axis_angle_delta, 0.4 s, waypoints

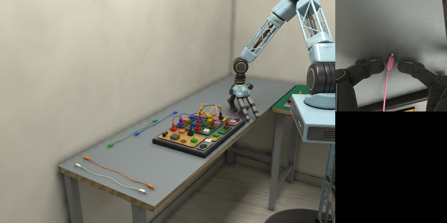R 407 -412 15, 0 -1 -100, -64 77 -1, 23, tips 0 -25 158, 30 124 157, 0 22 160, -30 119 162. Base. Camera 443 1474 739, 18 -92 -36, -98 -19 -3

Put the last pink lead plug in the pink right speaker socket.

position: 0.2 0.1 -1.3; gripper: 2.3; thumb: 0.0 0.0 0.0; index: 0.0 0.0 0.0; middle: 0.0 0.0 0.0; ring: 0.0 0.6 -0.5
base: 0.0 0.0 0.0
